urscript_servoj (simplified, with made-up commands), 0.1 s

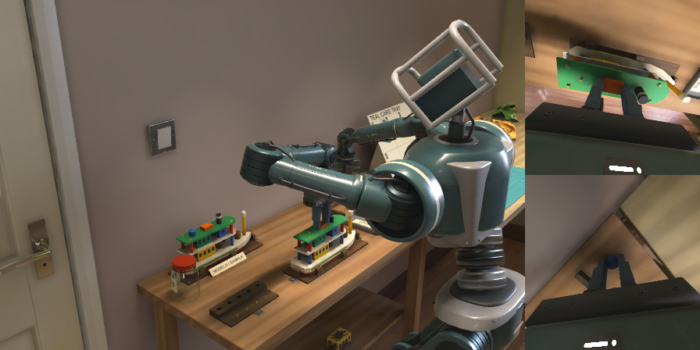R joints 90 38 -114 51 -80 64 -138, 619 -392 20, 14 -7 -99, -50 -86 -1, 20. L joints 107 33 -106 121 99 -77 85, 356 89 128, 1 0 -100, -1 -100 0, 32. Torso joints 350. Base. Camera -479 1213 817, 64 -68 -36, -73 -68 -2
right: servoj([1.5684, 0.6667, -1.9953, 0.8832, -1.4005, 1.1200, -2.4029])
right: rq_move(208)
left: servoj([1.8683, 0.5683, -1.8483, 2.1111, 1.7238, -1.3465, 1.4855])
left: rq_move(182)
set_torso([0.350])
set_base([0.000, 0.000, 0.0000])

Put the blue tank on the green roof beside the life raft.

right: servoj([1.6243, 0.7019, -2.0052, 1.0024, -1.4282, 1.1411, -2.3394])
right: rq_move(255)
left: servoj([1.8696, 0.5695, -1.8468, 2.1160, 1.7215, -1.3466, 1.4900])
left: rq_move(148)
